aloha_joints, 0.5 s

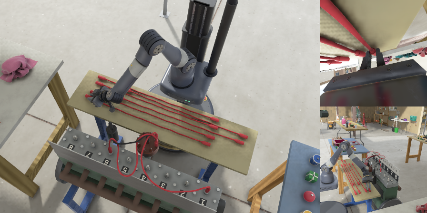R joints 32 43 90 -71 46 -65, 432 -408 22, -6 -76 -64, 100 -8 0, 16. Torso joints 375. Base. Camera 1100 217 1419, -47 -15 -87, -37 93 4
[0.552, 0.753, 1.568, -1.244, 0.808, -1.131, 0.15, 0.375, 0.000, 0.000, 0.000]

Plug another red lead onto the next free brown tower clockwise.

[0.501, 0.657, 1.428, -0.864, 1.062, -1.343, 0.00, 0.375, 0.000, 0.000, 0.000]
